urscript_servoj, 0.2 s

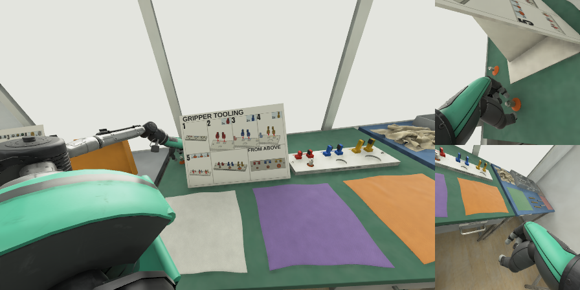R joints 50 91 -27 139 71 -74 52, 421 -271 990, 0 -1 -100, 100 0 0, 15, tips 15 26 124, 15 69 125, 6 43 74, -10 41 66, -21 39 60. L joints 86 108 -94 79 124 -47 -70, 352 681 851, 2 22 -98, -93 37 6, 23, tips 15 -20 125, 15 -73 126, 7 -43 74, -10 -40 66, -21 -39 60. Torso joints 210. Base. Head 49 26. Camera 135 69 1281, 51 68 -53, 74 -66 -12
servoj([0.8666, 1.5808, -0.4771, 2.4321, 1.2412, -1.2969, 0.9055]) # right
rq_move(214) # right
set_thumb([0.015, 0.026, 0.124]) # right
set_index([0.015, 0.069, 0.125]) # right
set_middle([0.006, 0.043, 0.074]) # right
set_ring([-0.010, 0.041, 0.066]) # right
set_little([-0.021, 0.039, 0.060]) # right
servoj([1.5011, 1.8844, -1.6454, 1.3836, 2.1681, -0.8219, -1.2161]) # left
rq_move(194) # left
set_thumb([0.015, -0.020, 0.125]) # left
set_index([0.015, -0.073, 0.126]) # left
set_middle([0.007, -0.043, 0.074]) # left
set_ring([-0.010, -0.040, 0.066]) # left
set_little([-0.021, -0.039, 0.060]) # left
set_torso([0.210])
set_base([0.000, 0.000, 0.0000])
set_head([0.8504, 0.4515])

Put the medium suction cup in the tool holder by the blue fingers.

rq_move(215) # right
set_thumb([0.015, 0.025, 0.124]) # right
set_index([0.015, 0.068, 0.125]) # right
set_ring([-0.010, 0.041, 0.065]) # right
set_little([-0.021, 0.039, 0.059]) # right
servoj([1.5013, 1.8811, -1.6532, 1.3805, 2.1742, -0.8147, -1.2227]) # left
set_middle([0.006, -0.044, 0.074]) # left
set_ring([-0.010, -0.040, 0.065]) # left
set_base([0.000, 0.000, -0.0002])
